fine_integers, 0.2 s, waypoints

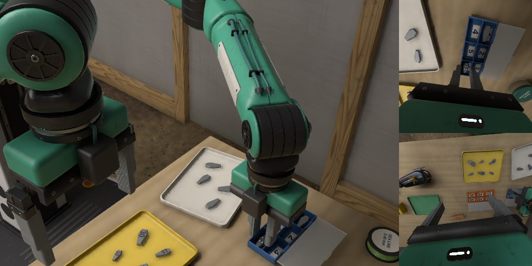R 642 -329 239, 0 0 -100, 0 100 0, 110. L 741 -76 28, 1 0 -100, 99 -14 1, 22. Camera 923 -524 588, -46 66 -60, 82 57 0
64243,-32937,23889,17,-31395,-17,11000,74063,-7634,2807,23671,20527,75,2181

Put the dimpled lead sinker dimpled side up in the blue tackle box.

64262,-32871,23915,14,-31405,-3,11000,74047,-7617,4272,23706,20585,107,4981
